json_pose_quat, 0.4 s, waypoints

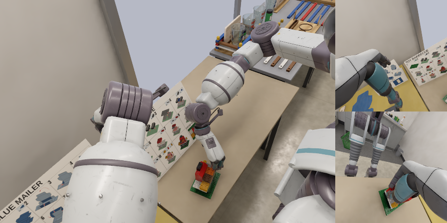R 393 44 88, -3 2 -100, -84 54 4, 2, tips 21 41 153, 24 72 155, 9 55 79. L 520 328 506, 0 0 -100, -100 0 0, 119, tips 22 14 152, 30 -130 154, 6 -130 154. Base. Camera 110 517 1052, 50 -46 -74, -76 -64 -12
{"right": {"position": [0.393, 0.044, 0.088], "rotation": [0.010, 0.481, -0.877, -0.016], "gripper": 0.002, "thumb": [0.021, 0.041, 0.153], "index": [0.024, 0.072, 0.155], "middle": [0.009, 0.055, 0.079]}, "left": {"position": [0.520, 0.328, 0.506], "rotation": [0.002, -0.707, 0.708, 0.000], "gripper": 0.119, "thumb": [0.022, 0.014, 0.152], "index": [0.030, -0.130, 0.154], "middle": [0.006, -0.130, 0.154]}, "base": [0.000, 0.000, 0.000]}

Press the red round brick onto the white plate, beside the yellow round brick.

{"right": {"position": [0.393, 0.044, 0.087], "rotation": [0.014, 0.480, -0.877, -0.015], "gripper": 0.000, "thumb": [0.022, 0.050, 0.151], "index": [0.025, 0.062, 0.152]}, "left": {"rotation": [0.000, -0.707, 0.707, 0.000]}, "base": [0.001, 0.000, 0.001]}
